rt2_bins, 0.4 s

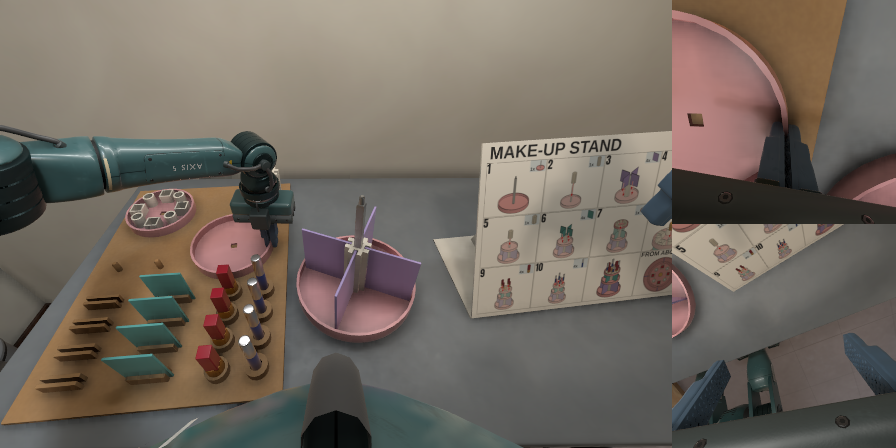R 302 -351 319, -1 -1 -100, -16 -99 1, 110. L 538 137 25, 0 1 -100, -3 -100 -1, 2. Base. Camera 111 0 499, 71 0 -70, 0 -100 0

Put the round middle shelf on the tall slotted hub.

0 128 128 128 128 128 128 0 128 128 140 128 128 128 254 128 128 128
